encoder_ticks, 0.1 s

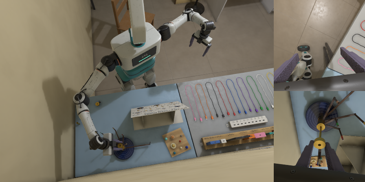R joints 87 67 -81 64 -73 85 -64, 537 -465 214, 19 34 -92, -87 49 0, 35. L joints 119 108 -92 128 -80 116 -58, 240 460 266, 0 0 -100, 99 17 0, 128. Torso joints 364. Base. Camera 728 -380 1395, -37 18 -91, 54 84 -5
3038,2808,1131,2777,1214,3017,1323,35,3400,3276,1006,3499,1133,3366,1386,128,364,0,0,2048

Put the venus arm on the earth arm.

3026,2812,1130,2781,1216,3005,1319,0,3400,3277,1006,3499,1132,3366,1385,128,364,0,0,2048
